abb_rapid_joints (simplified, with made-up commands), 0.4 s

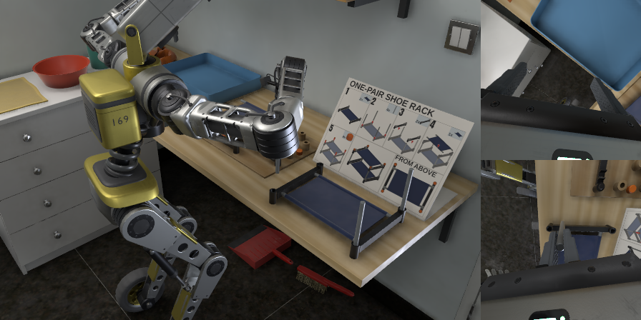R joints 118 74 -106 125 -68 90 -63, 325 -260 208, -6 17 -98, 91 41 1, 11. L joints 140 95 -113 94 74 -106 27, 344 593 262, 18 23 -96, 55 -83 -9, 110. Torso joints 348. Base. Camera -345 -1169 859, 43 72 -55, 85 -52 -1
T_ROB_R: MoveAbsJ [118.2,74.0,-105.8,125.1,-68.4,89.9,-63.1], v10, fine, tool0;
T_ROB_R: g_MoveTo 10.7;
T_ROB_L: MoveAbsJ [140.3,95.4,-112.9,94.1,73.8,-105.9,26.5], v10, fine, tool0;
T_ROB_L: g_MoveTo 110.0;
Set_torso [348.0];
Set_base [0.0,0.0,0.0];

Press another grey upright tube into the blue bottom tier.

T_ROB_R: MoveAbsJ [119.0,84.3,-104.8,130.3,-69.6,94.9,-66.9], v150, fine, tool0;
T_ROB_R: g_MoveTo 0.0;
T_ROB_L: MoveAbsJ [140.3,95.4,-112.9,94.1,73.7,-105.9,26.5], v10, fine, tool0;
